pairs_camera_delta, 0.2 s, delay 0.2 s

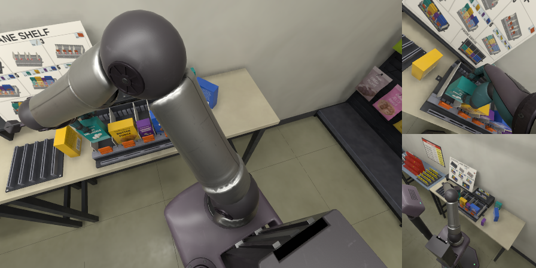R -394 -31 653, 7 49 87, -32 -81 49, 28, tips 15 25 124, 23 68 125, 6 68 125, -10 43 56, -22 42 51. Base. Camera 694, 0 -51 -86

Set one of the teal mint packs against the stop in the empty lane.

position x=+1 y=+11 z=+17 rotation rx=-0.5 ry=-1.5 rz=+0.9 grip=-15 thumb thumb_x=+2 thumb_y=+27 thumb_z=-9 index index_x=-2 index_y=-15 index_z=-4 middle middle_x=+0 middle_y=-13 middle_z=-5 ring ring_x=+0 ring_y=+0 ring_z=+0 little little_x=+0 little_y=+0 little_z=+0 | base forward=+0 left=+0 turn_left=+0.0
